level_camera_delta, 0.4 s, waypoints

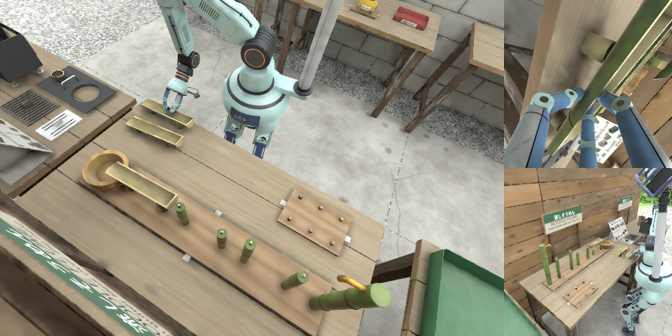R -290 840 813, -32 64 -69, -41 -76 -51, 4, tips 0 -15 146, 6 3 148, -7 3 148. Base. Camera 891, 9 84 53, 99 -11 0

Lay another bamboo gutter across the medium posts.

R500489499500500500518t500524487i473484476m528485476 B500500500
